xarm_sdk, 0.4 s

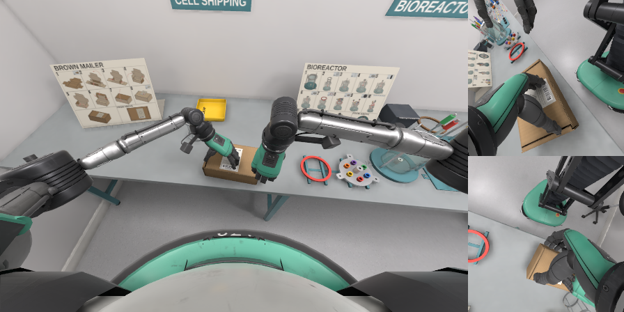R 346 -123 202, 60 -21 -77, -72 26 -64, 70, tips 15 4 124, 21 89 126, 4 89 125, -13 90 121, -28 92 108. L 409 54 96, -2 13 -99, 20 97 12, 96, tips 15 12 123, 21 -106 124, 4 -106 125, -13 -107 122, -28 -105 102. Base. Head 0 54. Camera 84 0 625, 56 0 -83, 0 -100 0
right.set_servo_cartesian([346.2, -122.5, 202.5, -140.5, 0.2, -109.9])
right.set_gripper_position(618)
right.move_thumb(15.0, 4.5, 124.5)
right.move_index(21.1, 89.3, 125.5)
right.move_middle(3.5, 89.3, 125.3)
right.move_ring(-12.6, 89.6, 121.4)
right.move_little(-27.9, 91.9, 108.3)
left.set_servo_cartesian([408.6, 54.2, 95.6, 173.0, -2.8, 168.8])
left.set_gripper_position(850)
left.move_thumb(14.8, 12.0, 123.0)
left.move_index(20.7, -105.6, 123.9)
left.move_middle(4.0, -105.9, 125.2)
left.move_ring(-12.6, -107.1, 121.7)
left.move_little(-28.2, -104.7, 102.0)
base.move(0.0, 0.0, 0.0)
head.move(0.0, 54.3)

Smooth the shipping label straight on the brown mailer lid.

right.set_servo_cartesian([346.9, -122.9, 202.4, -140.5, 0.2, -109.9])
right.move_thumb(15.1, 4.6, 124.5)
right.move_index(21.1, 89.5, 125.5)
right.move_middle(3.6, 89.5, 125.3)
right.move_ring(-12.5, 89.8, 121.4)
right.move_little(-27.8, 92.0, 108.6)
left.set_servo_cartesian([446.2, 47.3, 110.5, 172.6, -2.9, 168.9])
left.move_thumb(14.8, 12.1, 123.4)
left.move_index(20.7, -105.8, 124.5)
left.move_middle(4.1, -106.3, 124.8)
left.move_ring(-12.6, -107.3, 121.7)
left.move_little(-28.1, -104.9, 102.1)
base.move(0.0, -0.2, 0.0)
